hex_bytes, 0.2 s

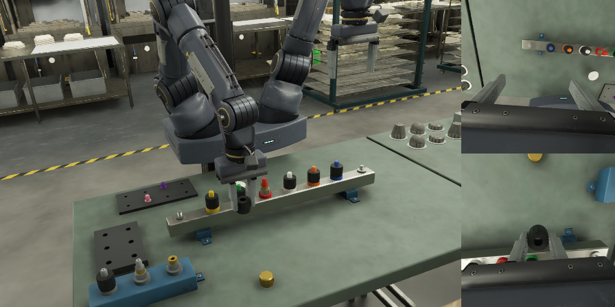R -3 492 797, 0 100 0, -94 0 -34, 33. L 306 251 1042, 0 100 0, -94 0 -35, 110. Base. Camera 1437, -3 41 91, 100 7 0

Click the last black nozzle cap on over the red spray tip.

68D6876E4800800800CCF800800800800800800000800800800
